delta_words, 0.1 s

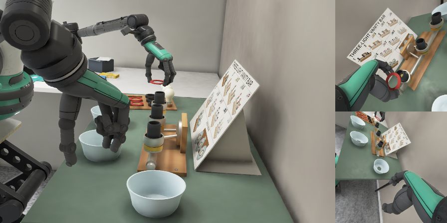R -101 225 506, 1 100 -1, 61 1 80, 62, tips 14 8 124, 23 85 125, 6 85 126, -10 40 66, -22 39 60. L -17 285 1255, -1 100 0, -88 -1 48, 49, tips 15 -15 124, 24 -78 125, 6 -79 125, -10 -43 56, -22 -41 51. Base. Camera 457, 2 30 95, 100 -6 0

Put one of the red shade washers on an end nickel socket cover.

R right 0 open 1t500500500i500500500m500500500r500500499l501500500 L right 7 up 2 near 27 tipright 1 close 15t502479496i499513498m500510498r500500500l501501501 B500500500
